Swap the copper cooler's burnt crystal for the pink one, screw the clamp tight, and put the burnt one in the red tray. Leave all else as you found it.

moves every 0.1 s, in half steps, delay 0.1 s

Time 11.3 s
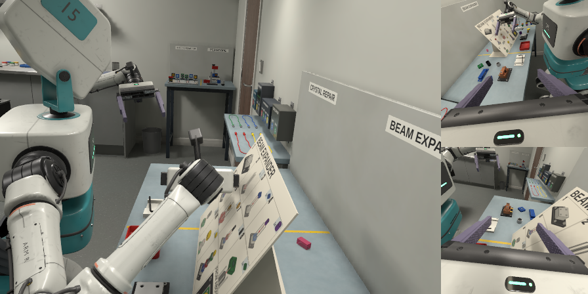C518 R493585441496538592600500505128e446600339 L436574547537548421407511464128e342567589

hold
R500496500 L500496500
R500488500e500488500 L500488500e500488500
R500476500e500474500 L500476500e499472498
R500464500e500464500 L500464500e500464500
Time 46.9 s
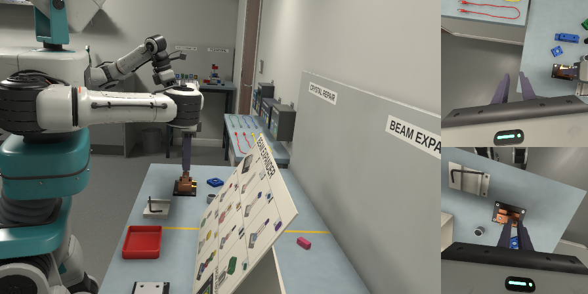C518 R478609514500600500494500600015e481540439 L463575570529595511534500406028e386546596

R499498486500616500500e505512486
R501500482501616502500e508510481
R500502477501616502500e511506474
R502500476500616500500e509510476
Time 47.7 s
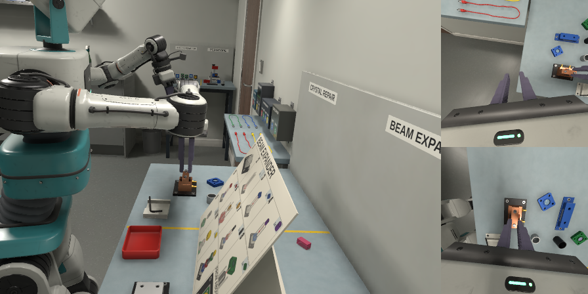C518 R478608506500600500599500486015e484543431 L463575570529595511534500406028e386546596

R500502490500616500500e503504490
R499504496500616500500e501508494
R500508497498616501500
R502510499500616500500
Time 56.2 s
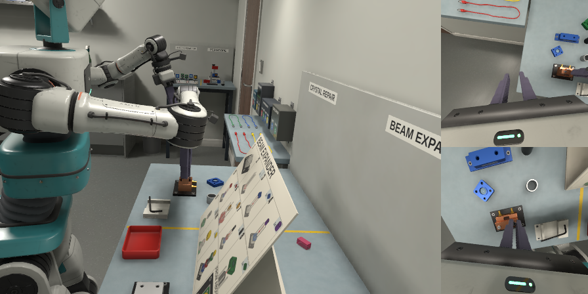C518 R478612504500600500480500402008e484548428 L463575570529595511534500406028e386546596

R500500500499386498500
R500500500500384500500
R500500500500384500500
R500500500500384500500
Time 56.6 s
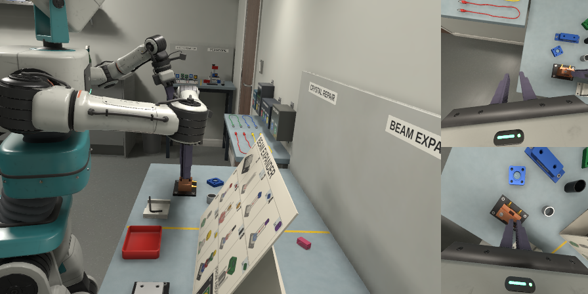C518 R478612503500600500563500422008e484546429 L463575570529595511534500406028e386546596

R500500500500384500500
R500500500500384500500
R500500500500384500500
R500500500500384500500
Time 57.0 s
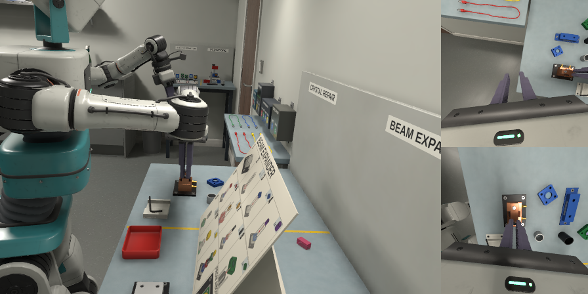C518 R478612503500600500600500500008e485544428 L463575570529595511534500406028e386546596

R500500500500384500500
R498500501500384500500
R498500501500384500500
R498500501500384500500
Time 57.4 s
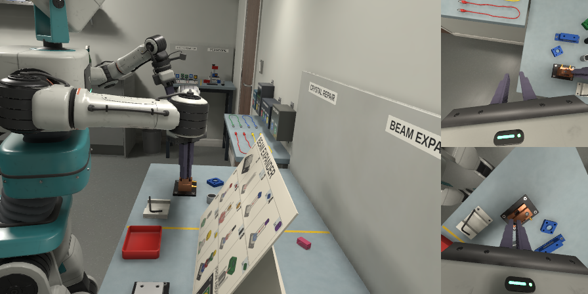C518 R478612503500600500563500577008e485542428 L463575570529595511534500406028e386546596

R500500500500384500500
R500500500500384500500
R500500500500386500500
R500500500500386500500
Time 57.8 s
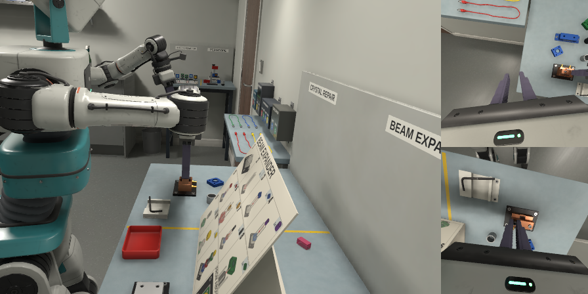C518 R478612504500600500480500598008e485541429 L463575570529595511534500406028e386546596

R500500500500384500500
R500500500500388500500
R500500500500428500500
hold
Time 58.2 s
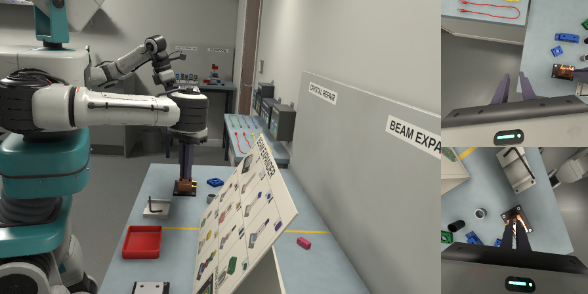C518 R478612504500600500412500548008e485540429 L463575570529595511534500406028e386546596

R500500500502496499500
hold
R500500500500500500500
hold
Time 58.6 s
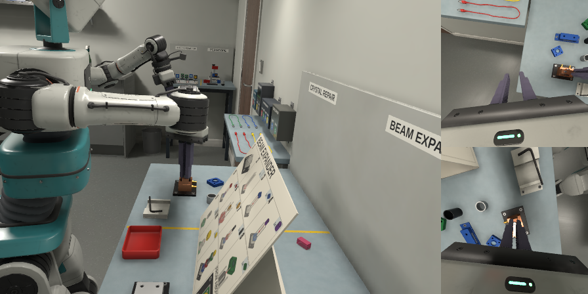C518 R478612504500600500407500537008e485540429 L463575570529595511534500406028e386546596

R499500498500500500510
R499500498500500500508
hold
hold
R500500500500506500500
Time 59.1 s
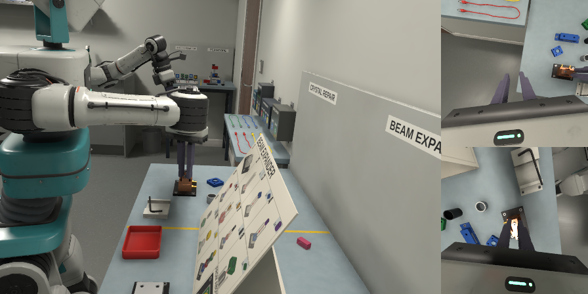C518 R478612503500600500407500537016e485540429 L463575570529595511534500406028e386546596

R501500502500546500500
R501500502500590500500
R500500500500610500500
R500500500500616500500
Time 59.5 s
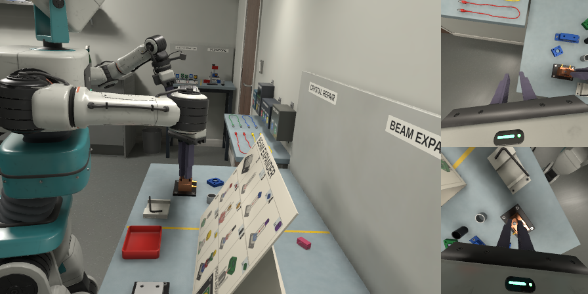C518 R478612504500600500433500575016e485540429 L463575570529595511534500406028e386546596

R500500500500616500500
R500500500501616502500
R500500500501616502500
R500500500500616500500
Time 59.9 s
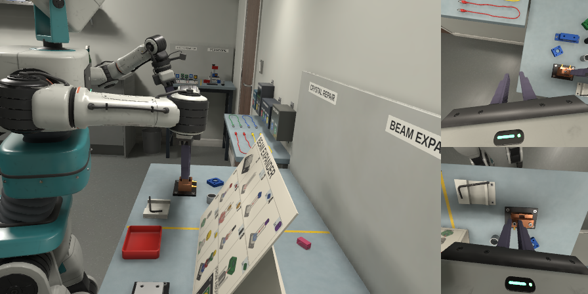C518 R478612504500600500516500599016e485541429 L463575570529595511534500406028e386546596

R500500500500616500500e498514501
R500500500500616500500
R500500500500616500500
R500500500500614500500
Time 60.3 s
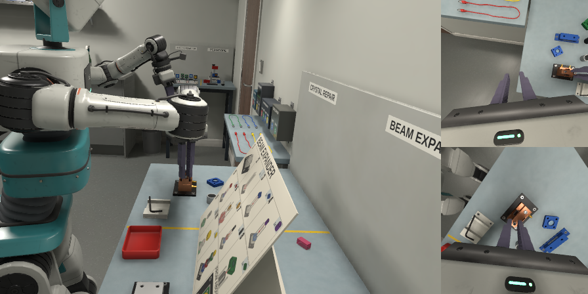C518 R478612503500600500587500550016e485543429 L463575570529595511534500406028e386545596

R500500500500614500500
R500500500500616500500
R500500500500616500500
R500500500500616500500
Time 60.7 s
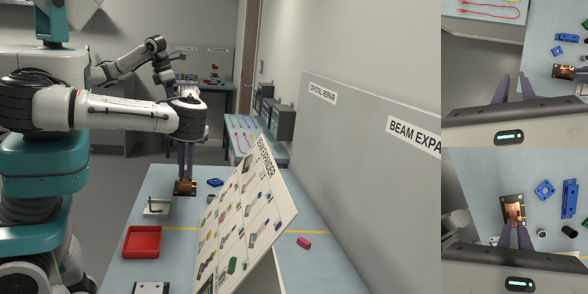C518 R478612504500600500594500465016e484545429 L463575570529595511534500406028e386545596

R500500500500616500500
R500500500500616500500
R500500500500616500500
R500500500500616500500
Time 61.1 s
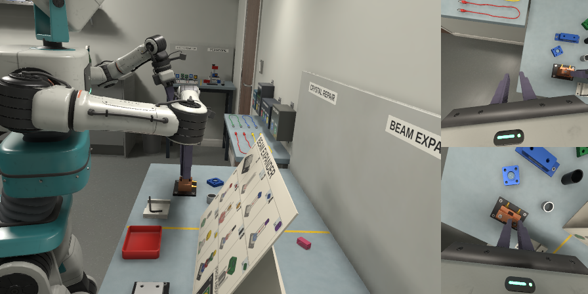C518 R478612504500600500531500405016e484546429 L463575570529595511534500406028e386545596

R500500500500616500500
R500500500500614500500
R500500500499614498500
R500500500500610500484
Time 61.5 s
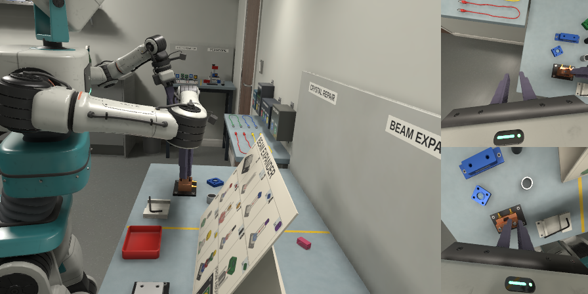C518 R478612504500600500447500415016e484548428 L463575570529595511534500406028e386545596

R500500500500572500500
R502502499498526501500
R500500500
R500500500500500500500
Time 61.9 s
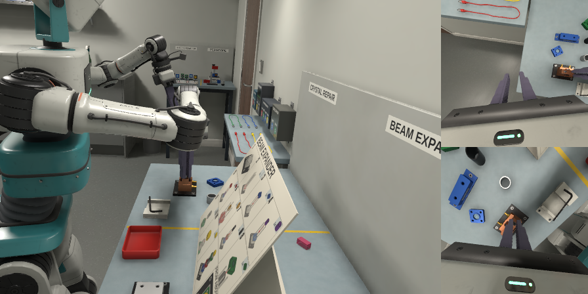C518 R478612503500600500416500446009e484550429 L463575570529595511534500406028e386545596

hold
R500500500500494500500
R500500500500456500500
R500500500500410500500
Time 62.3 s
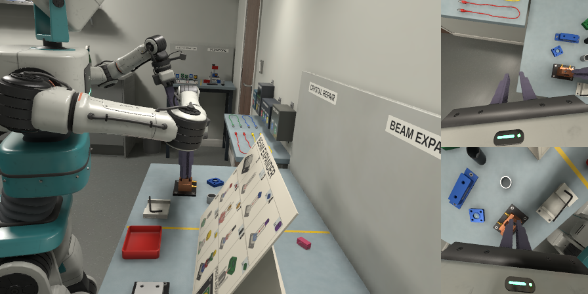C518 R478612503500600500420500440008e484550429 L463575570529595511534500406028e386545596

R500500500500388500500
R500500500500386500500
R500500500500384500500
R500500500500384500500
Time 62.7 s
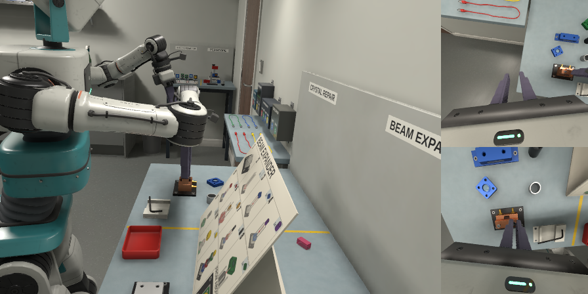C518 R478612504500600500490500400008e484547429 L463575570529595511534500406028e386545596

R500500500500384500500
R500500500500384500500
R500500500500384500500
R500500500500384500500
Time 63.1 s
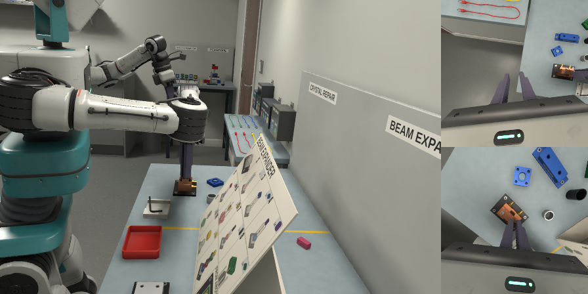C518 R478612504500600500571500430008e484545429 L463575570529595511534500406028e386545596

R499500498500384500500
R499500498500386500500
R500500500500386500500
R500500500500384500500
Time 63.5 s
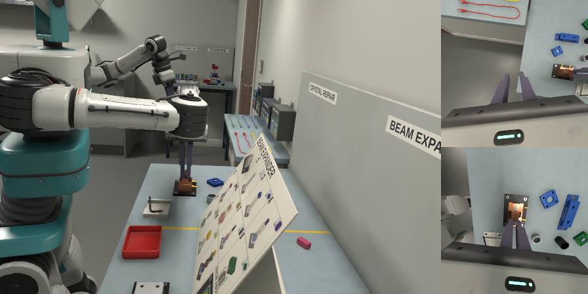C518 R478612504500600500599500510008e485543429 L463575570529595511534500406028e386545596

R500500500500384500500
R500500500500384500500
R500500500500384500500
R500500500500384500500
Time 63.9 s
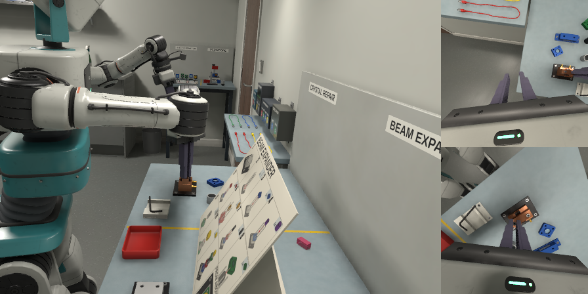C518 R478612504500600500554500584008e485542429 L463575570529595511534500406028e386545596

R500500500500384500500
R500500500500384500500
R500500500500384500500
R500500500500384500500
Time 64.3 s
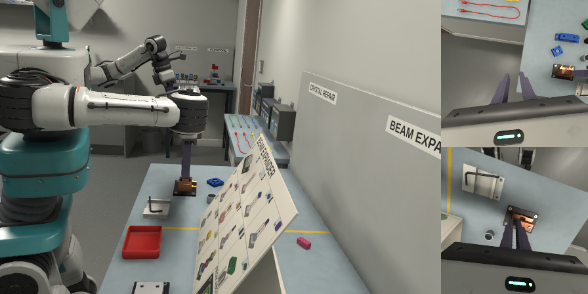C518 R478611504499600500469500595008e485541429 L463575570529595511534500406028e386545596

R500500500502384499500
R500500500502390499500
R500500500500430500500
R500500500500474500500
